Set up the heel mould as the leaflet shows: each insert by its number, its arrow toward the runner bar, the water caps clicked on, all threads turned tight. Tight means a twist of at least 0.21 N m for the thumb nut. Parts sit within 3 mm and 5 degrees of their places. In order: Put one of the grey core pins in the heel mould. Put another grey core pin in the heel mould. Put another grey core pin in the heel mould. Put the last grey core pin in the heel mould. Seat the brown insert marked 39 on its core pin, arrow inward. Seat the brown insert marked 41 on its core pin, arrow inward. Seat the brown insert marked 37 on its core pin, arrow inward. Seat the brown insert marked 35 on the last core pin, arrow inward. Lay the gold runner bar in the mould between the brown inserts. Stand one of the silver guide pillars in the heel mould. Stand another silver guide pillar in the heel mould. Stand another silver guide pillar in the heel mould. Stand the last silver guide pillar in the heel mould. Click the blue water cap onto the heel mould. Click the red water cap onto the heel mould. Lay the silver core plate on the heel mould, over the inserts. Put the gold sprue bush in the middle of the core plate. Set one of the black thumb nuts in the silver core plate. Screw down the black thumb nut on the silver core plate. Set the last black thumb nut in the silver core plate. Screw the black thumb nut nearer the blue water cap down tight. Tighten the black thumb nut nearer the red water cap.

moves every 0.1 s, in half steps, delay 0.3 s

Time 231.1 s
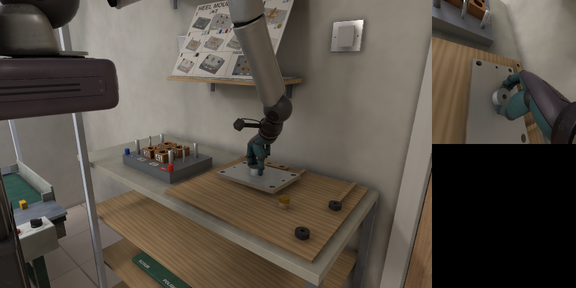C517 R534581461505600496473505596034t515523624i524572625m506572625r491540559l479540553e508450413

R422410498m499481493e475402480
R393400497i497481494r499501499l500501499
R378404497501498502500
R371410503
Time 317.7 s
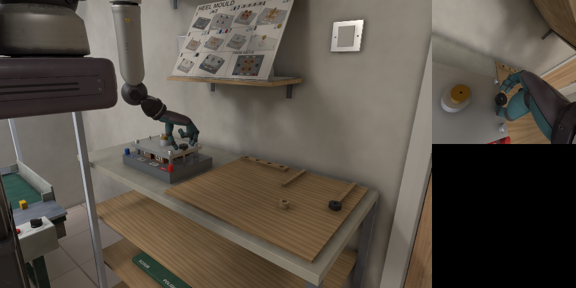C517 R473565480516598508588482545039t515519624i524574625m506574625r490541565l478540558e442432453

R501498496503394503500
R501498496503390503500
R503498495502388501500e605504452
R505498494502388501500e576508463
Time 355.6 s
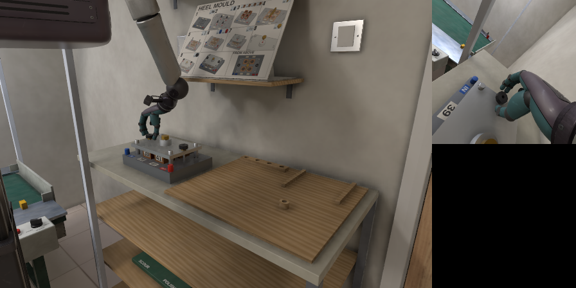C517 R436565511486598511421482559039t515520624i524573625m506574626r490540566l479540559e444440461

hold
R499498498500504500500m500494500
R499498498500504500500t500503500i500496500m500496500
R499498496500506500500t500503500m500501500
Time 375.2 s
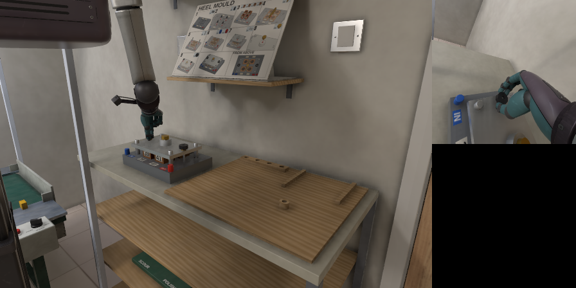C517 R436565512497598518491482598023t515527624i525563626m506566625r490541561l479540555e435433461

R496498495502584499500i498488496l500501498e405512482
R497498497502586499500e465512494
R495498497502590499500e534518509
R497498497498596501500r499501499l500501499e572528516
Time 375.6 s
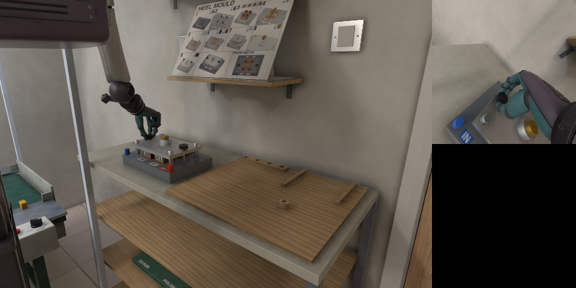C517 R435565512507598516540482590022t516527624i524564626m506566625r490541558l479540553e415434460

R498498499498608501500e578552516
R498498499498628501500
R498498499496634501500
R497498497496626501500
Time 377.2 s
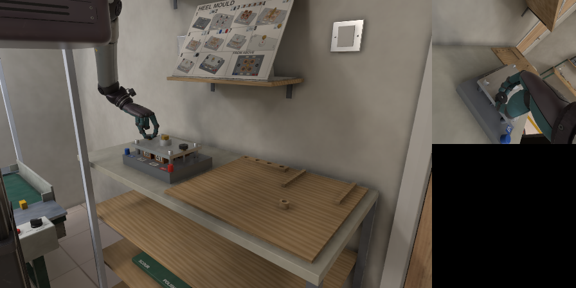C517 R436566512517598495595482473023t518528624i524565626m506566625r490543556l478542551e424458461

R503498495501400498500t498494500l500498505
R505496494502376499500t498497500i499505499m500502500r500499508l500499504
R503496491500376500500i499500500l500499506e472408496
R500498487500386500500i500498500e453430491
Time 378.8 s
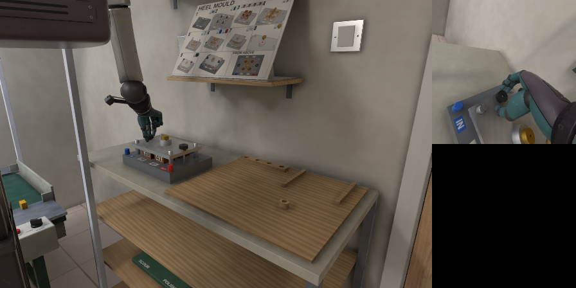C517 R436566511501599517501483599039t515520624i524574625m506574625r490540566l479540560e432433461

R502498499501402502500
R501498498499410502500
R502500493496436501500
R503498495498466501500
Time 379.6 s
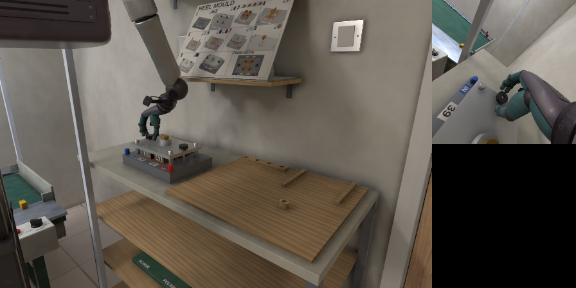C517 R436566511486598511422482560039t515520624i524574625m506574625r490540566l479540560e442441462

hold
Rt500504500i500495500m500495500
R499498496500502500500
R499498496500504500500t500504500i500495500m500495500
Rt500503500i500495500m500495500
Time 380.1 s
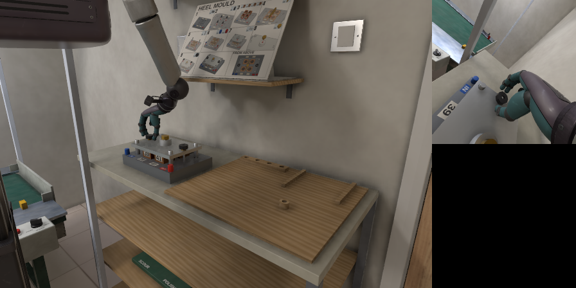C517 R436566511486598510421482558039t515520624i524574625m506574625r490540566l479540560e442442462

R499498496500506500500t500503500i500495500m500499500
R501498496500512500500t500503500i500495500
R499498496500536500500t500503500i499500500
R499498496502564499500i499497499m500496498
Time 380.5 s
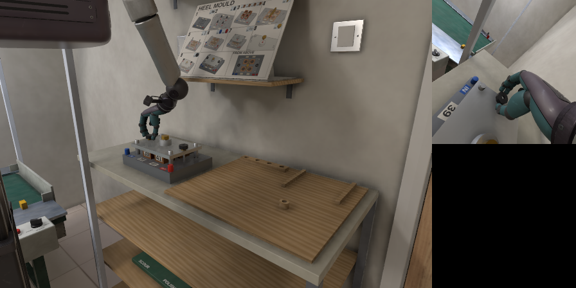C517 R436565511486598511422482560028t515524624i524567625m506568626r490540566l479540560e442441462

R499498496502584499500t501511497i499493498m500491497r500500498l500500498e517462495
R496498495500592500500t502519495i499489497m500489497r500500497e521464494
R496500493498594501500t503517496i499492498m500493498l501500497
R494500493498594501500t503516496r500500497
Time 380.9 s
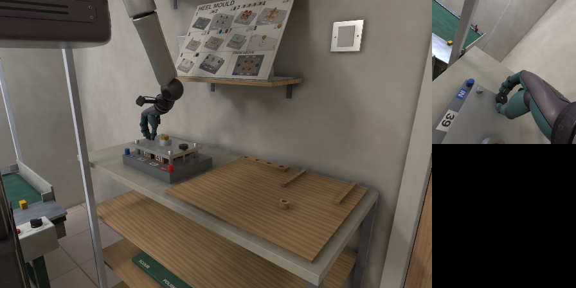C517 R436565512488598514437482575027t514525624i523566625m506567625r490540566l479540559e442438461

R494500493498596501500t503518495i499491497m499493497r500500497l501500498
R494500493499598498500t504520494i498490497m499492497l500500498
R494500493499596498500t504521494i498489497r500500497l500500498
R496498495499594498500m500491497l500500498
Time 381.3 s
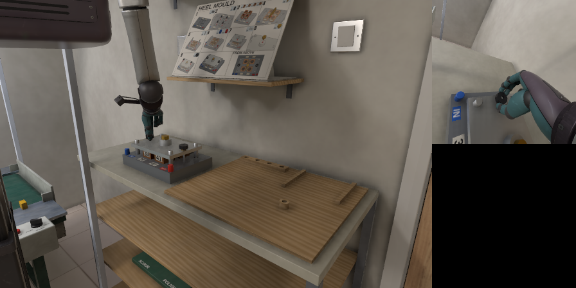C517 R436565512496598518483482597024t514526624i524565625m506565625r490540562l479540556e442434461

R496498495501590498500r500501497l500501498
R495498497501588498500l500501498e413512488
R494498500502592499500e477518499
R494500500500598500500i498488496r500501498l500501498e545528510
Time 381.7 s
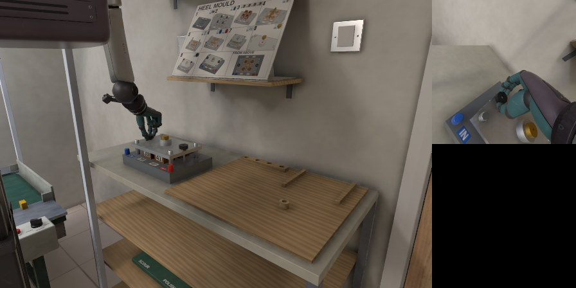C517 R436566511505598517534483592023t515527624i524566626m506565625r490540559l479540554e423433461

R496498499500606500500e567546513
R496498501498622501500
R496498501498636501500t505520493r499502499
R496498501496634501500
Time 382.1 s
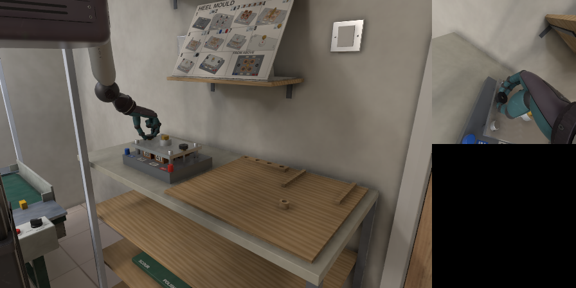C517 R436566512513598513575481563023t514527624i523565626m506566625r490541557l478541552e416435460

R498500499496618501500
R497498497498582501500
hold
R499498496500520500500
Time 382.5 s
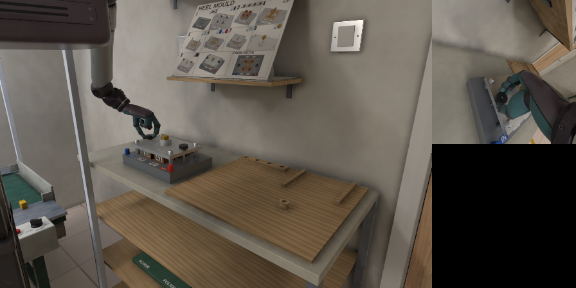C517 R435566512518598501598482499023t514528624i523566625m506566625r490543556l478542551e424448462

R499498496t502518495i499486496
hold
hold
R499498496502498499500t500510497i498492498m500495498
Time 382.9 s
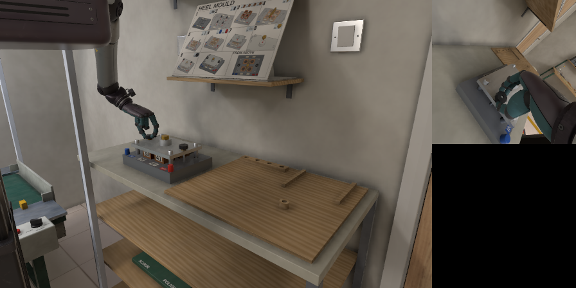C517 R435566512517598495595482473023t517528623i523567626m506566625r490543556l478542551e424458461

R499498496502496499500t500501500i499499500m500499500
R499498496502494499500t500498500i499502500m500502500
R499498498501488498500t500496500i500504500m500504500
R499498498501464498500t499493500i500506500m500507500r500499502l500499501
R501498498501434498500i500506499m500507500r500498504l500499503
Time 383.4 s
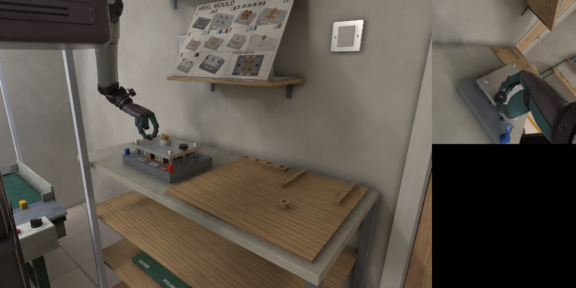C517 R435566512517598495595483473024t517528624i524567626m506566625r490543556l478542551e425458461

R503496495501398498500t498496500i499503499m500504500r501497505e490404507
R504496493502376499500r500499506l501499506
R501496489500372500500i500499500l501500504
R500498487498378501500r500500504l500500503e452428492
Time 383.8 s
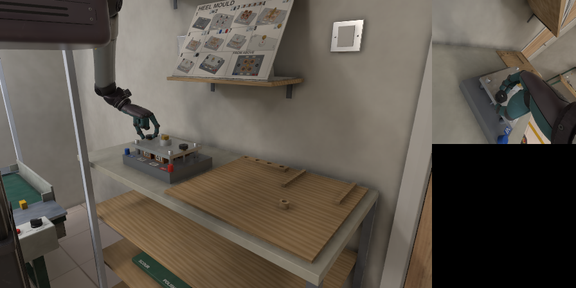C517 R435566512518598498598482489037t517522624i524574626m506573625r490542557l478541552e425453461

R500498487498388501500l500500502e423452486
R501498489498398501500r500500502e420472484
R503498489498408499500e471488494
R505498490498414499500r500500501e537494506
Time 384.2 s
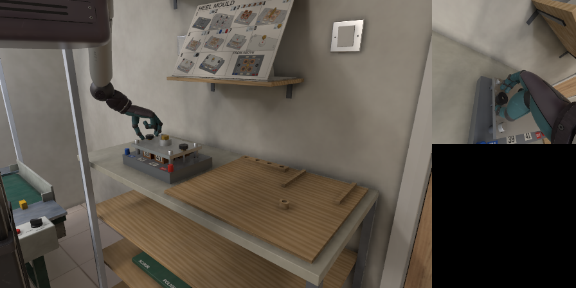C517 R435566512516598511583481552039t515520624i524574625m506574625r490541564l478540557e421438461

R506500492498414501500l501499501e587492512
R503500495499408502500
R501498496501404502500
R499498498501402504500
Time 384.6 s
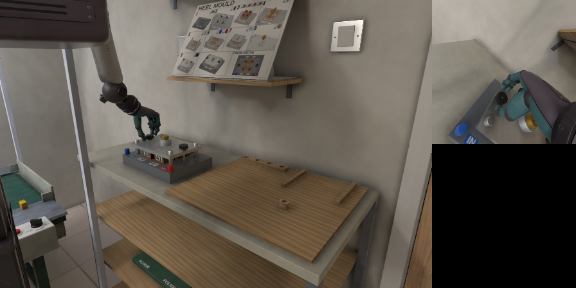C517 R436565511509598516544481588039t515520624i524574625m506574625r490541566l478540559e415434460

R502496499503400503500e625510494
R505496503503400503500t500499501e576520496
R504496501502400501500e513534502
R502498499501400502500e491546505
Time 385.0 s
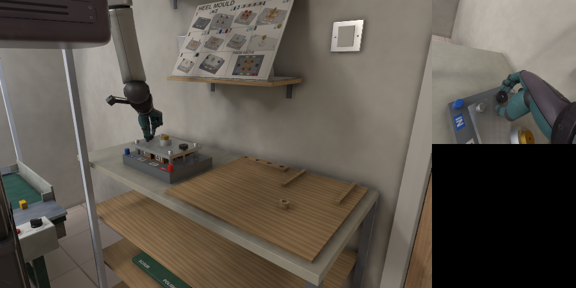C517 R436566511500599517495483598039t515520624i524574625m506574625r490540566l479539560e433433461

R499498498501402502500
R501500496499426502500
R503498495498456501500
Rt499500499
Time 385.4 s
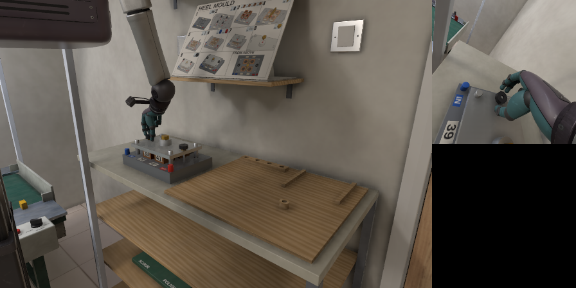C517 R436566511490598515444482581040t515519625i524574625m506574625r490540566l479539560e440437461

hold
hold
hold
Rt500504500i500496500m500495500
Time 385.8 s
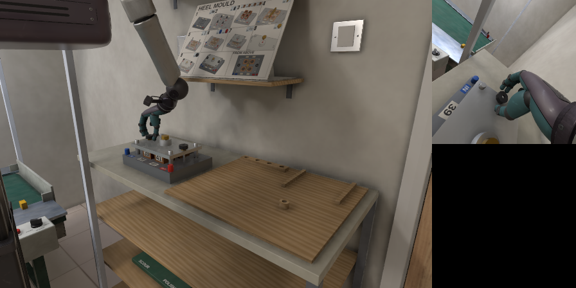C517 R436566511486599510421483559039t515520625i524574625m506574625r490540566l479539560e440442462

hold
R499498498501502502500i500496500m500495500
R499498498500504500500t500503500i500496500m500495500
R499498498500506500500i500496500m500495500
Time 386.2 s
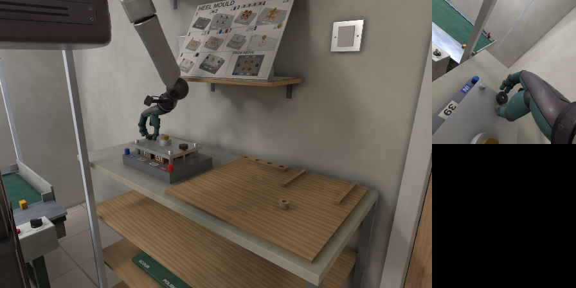C517 R436566511486598510421482559036t515521624i524572625m506572625r490540566l479539560e440442462

R499498498502512499500t500503500i500496500m500499500
R497498497502536499500i500496500m500501499
R499498496502564499500t500503500i500496500
R497498497500584500500t500502500i499499500m500497499e517456495
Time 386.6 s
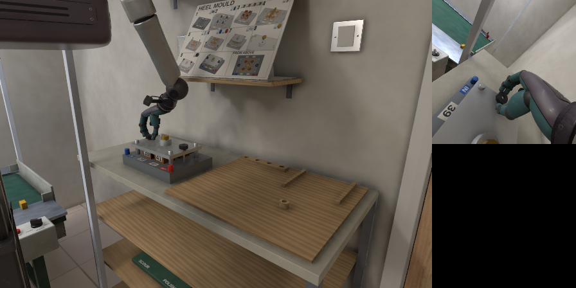C517 R436566511486598511422482560027t515525624i524567625m506568626r490540566l479539560e440442462

R496498495500594500500t502511498i499496499m500493499r500500498l500500498e519460494
R496500493498596501500t503520494i498492497m499489497r500500497l500500497
R495500491498598501500t503523493i498491497m499490497l501500497
R495500491498598501500t502523493i498489497m499489496r500500497l501501497
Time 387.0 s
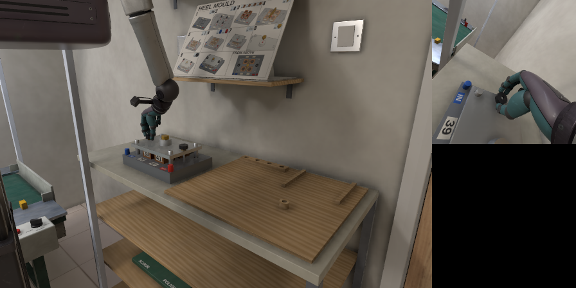C517 R436565512490598516447481583026t514525624i524565625m506567625r490540566l479539560e441437461

R496500493499600498500m500489496r500500497
R496500495499596498500l500500498
R496500495499592498500r500500497l500500498
R496500495499588498500
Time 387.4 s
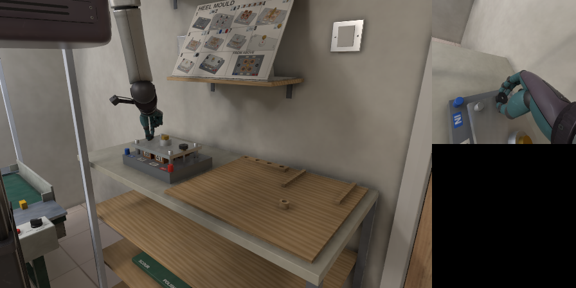C517 R436566512498598518497482598023t514527624i523565625m505566625r490540562l479539556e436433461

R497498497501586498500r500501497l500501498e408514486
R495500497502588499500e479516498
R495500497502594499500e545522510
R496500499500602500500r499501498l500501499e571538514
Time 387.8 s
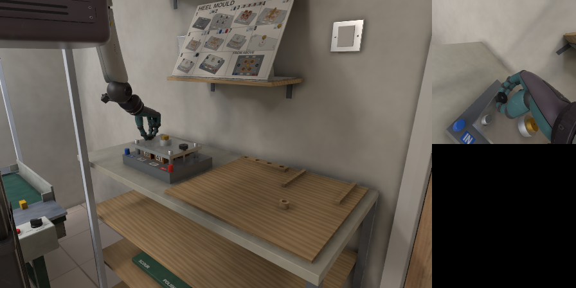C517 R436566512508598516546482587023t515528624i524565625m506566625r490540559l479540553e417434460

R498500501498618501500
R498500501496634501500
R498500499496636501500
R497500497496622501500t504521493m500488495r500502499l500501499
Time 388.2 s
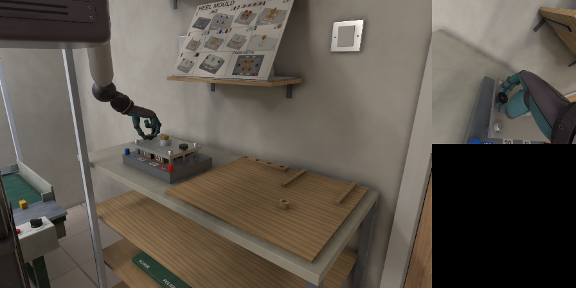C517 R435566512515598512583481552023t514527624i523564625m506566625r490541557l479541552e418437461

R496500495496586501500
R498500492498548501500
hold
hold
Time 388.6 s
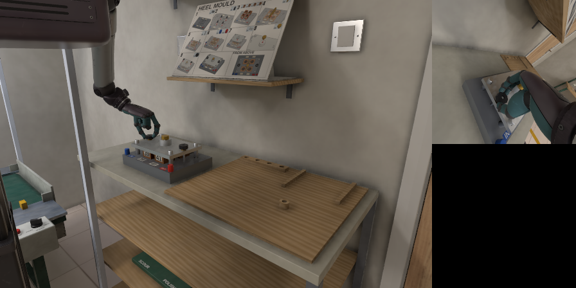C517 R436566512518598498597482486023t514528624i524565626m506567625r490542556l478542551e423452461

hold
Rt500519494i498487496
Rt500512497i499492498m499492498
Rt500502500i500499500m500499500
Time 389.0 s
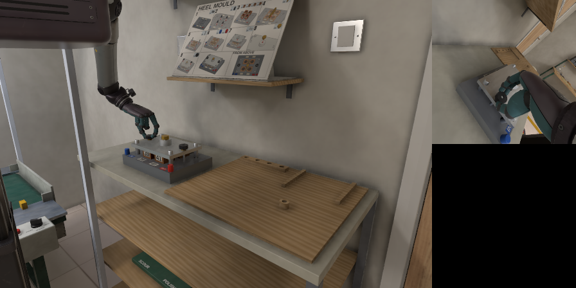C517 R435566512517598495595482473023t517528624i524566626m507567625r490543556l478542551e424458461

R498498494500498500500t500498500i500502500m500502500
R499500496500494500500t500496500i499504500m500504500
R499500496502482499500t499493500i499507500m500506500r500499501l500499501
R501498498501456498500t498493500i499506499m500506499r500499502l501497503
R503496495501424498500i499505499m500503500r500498506l501497504
R505496494501390498500i500501499r500499504l500499504
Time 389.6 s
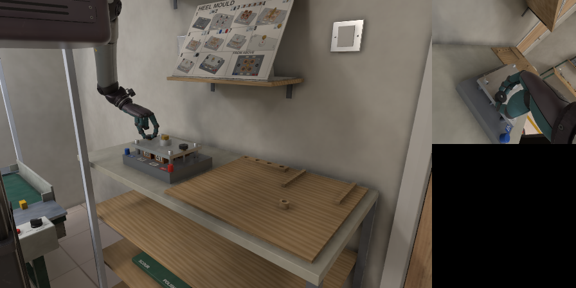C517 R435566512517598495595482474028t517526624i525570626m507570625r490543556l478542551e424458461

R504496493502372499500i500499500r500499507l500500503
R501496489500376500500r500499505e463412494
R498498488498386501500l501500502e431436487
R498498488498396501500r500500502e413458482
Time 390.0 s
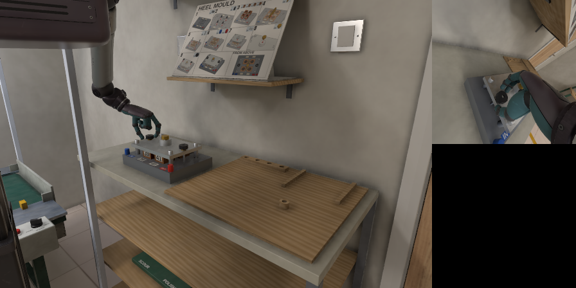C517 R435566512519598502598481508040t516520624i523576625m507575625r490541560l478539555e423448462

R503498489498406501500r500500501l500500502e426482484
R505498488498412501500t499500501l500500502e482488495
R505500490498416501500
R504500493498416501500
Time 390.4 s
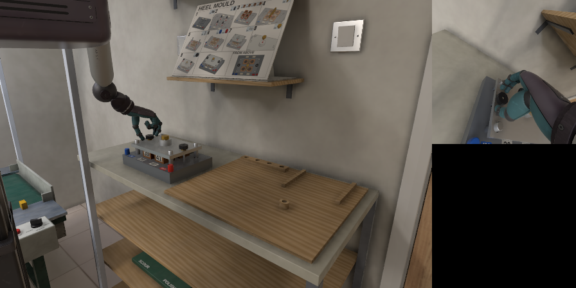C517 R435566512514598514572481567039t516520624i523574625m506574625r490540565l479540557e415436460

R503500495501410502500
R501500498501406502500
R502500499503402503500
R502498501503402503500t499498500e616508497
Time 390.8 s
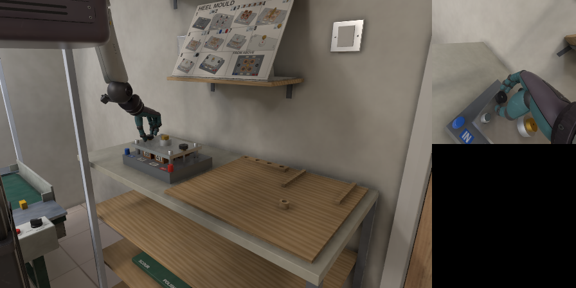C517 R436566511507598517532482593039t515520625i523574625m506574625r490540566l478540559e416434460

R504498501503400503500e570522498
R506498500502400501500e513536502
R502500499501400502500e491550505
R501500498499402502500t499499499
